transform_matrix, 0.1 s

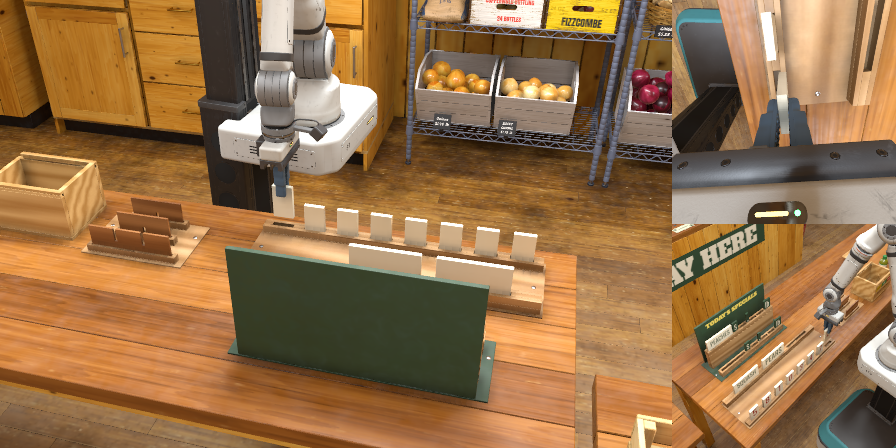R 131 -309 118, 0 -1 -100, 11 -99 1, 9. Base. Camera 734 -1455 885, -32 77 -55, 93 38 -2
matrix: 0.994 0.108 -0.002 0.131 0.108 -0.994 -0.008 -0.309 -0.003 0.007 -1.000 0.118; gripper: 0.009
base: 0.000 0.000 0.000

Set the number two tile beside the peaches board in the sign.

matrix: 0.994 0.109 -0.001 0.163 0.109 -0.994 -0.007 -0.340 -0.002 0.006 -1.000 0.134; gripper: 0.000
